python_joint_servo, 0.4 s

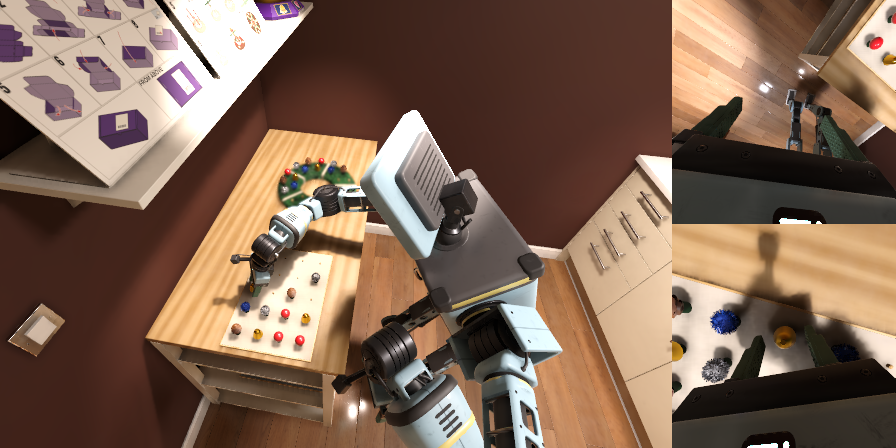R joints 98 29 -72 80 -121 80 -141, 655 -175 860, 34 4 -94, 14 -99 1, 56. L joints 143 63 -84 125 117 -106 67, 364 278 1104, 1 0 -100, 0 -100 0, 110. Torso joints 400. Base. Camera 499 458 1837, -14 -66 -73, -98 18 3
right.servo_j([1.705, 0.505, -1.251, 1.389, -2.117, 1.395, -2.455])
right.gripper.move(0.056)
left.servo_j([2.494, 1.100, -1.458, 2.184, 2.041, -1.855, 1.165])
left.gripper.move(0.110)
torso.move(0.400)
base.move(0.000, 0.000, 0.000)

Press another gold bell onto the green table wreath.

right.servo_j([1.689, 0.508, -1.254, 1.387, -2.125, 1.371, -2.454])
right.gripper.move(0.000)
